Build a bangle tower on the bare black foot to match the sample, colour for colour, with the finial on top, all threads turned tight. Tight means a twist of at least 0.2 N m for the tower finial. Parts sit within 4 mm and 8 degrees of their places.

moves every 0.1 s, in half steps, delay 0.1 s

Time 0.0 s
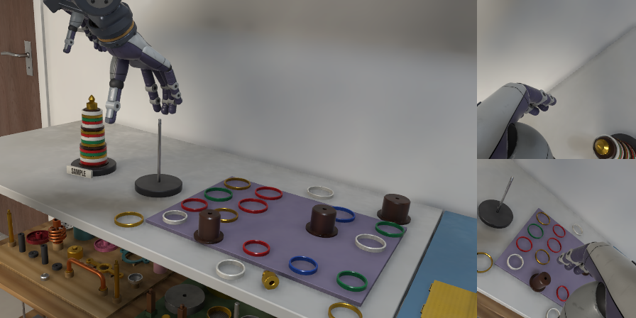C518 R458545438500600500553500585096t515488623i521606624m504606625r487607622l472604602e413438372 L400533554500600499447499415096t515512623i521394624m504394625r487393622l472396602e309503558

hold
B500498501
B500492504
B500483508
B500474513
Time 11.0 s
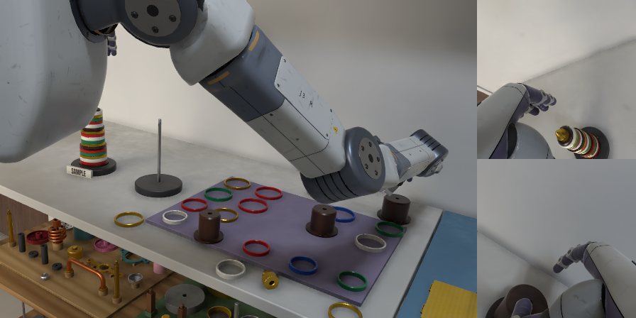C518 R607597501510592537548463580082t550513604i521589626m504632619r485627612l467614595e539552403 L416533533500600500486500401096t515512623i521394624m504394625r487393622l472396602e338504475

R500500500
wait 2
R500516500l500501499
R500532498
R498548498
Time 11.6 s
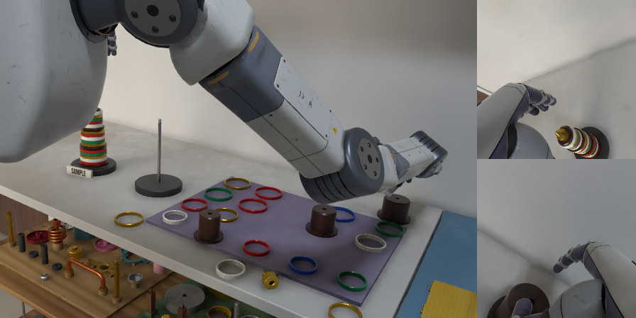C518 R608598501510592537548463580082t550513604i521589626m504632619r485627612l467614595e539552403 L416533532500600500486500401096t515512623i521394624m504394625r487393622l472396602e338504475

R500550500l499502498
R500544500
R500532500
R500516500
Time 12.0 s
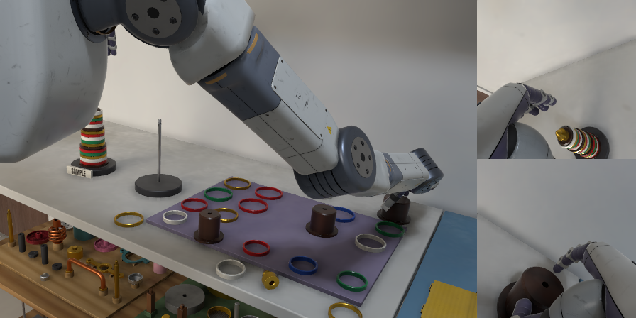C518 R607608501510592537548463580082t550513604i521589626m504632619r485627612l467614596e537552408 L416533533500600500486500401096t515512623i521394624m504394625r487393622l472396602e338504475

hold
hold
hold
Ri500487500
Ri500488500
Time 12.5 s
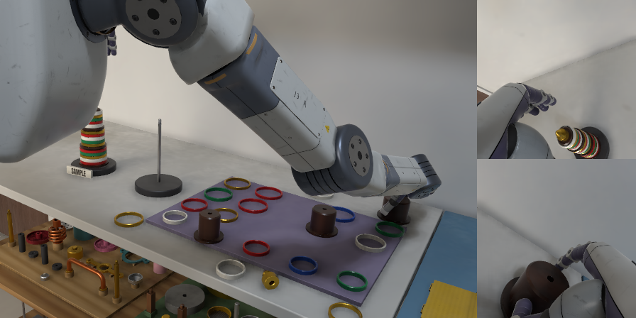C518 R607609501510592537548463580082t550513604i521589626m504632619r485627612l467614596e536552409 L416533532500600500486500401096t515512623i521394624m504394625r487393622l472396602e338504475

Ri500489500
Ri500490500
Ri501490500
Ri501490499
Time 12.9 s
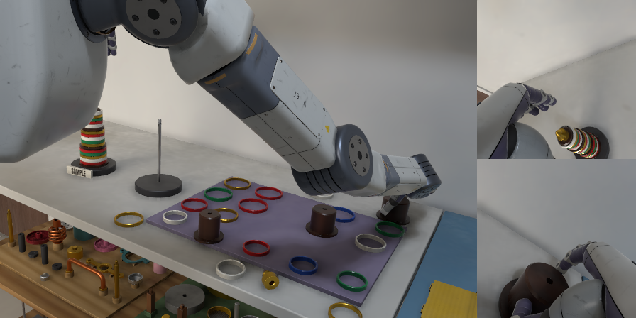C518 R607609501510592537548463580075t550513604i521576626m504632619r485627612l467614595e536552409 L416533533500600500486500401096t515512623i521394624m504394625r487393622l472396602e338504475

Rt498500501i500488498
Ri499488497
R500502500500498500500t497501500i499488497
Ri499489497
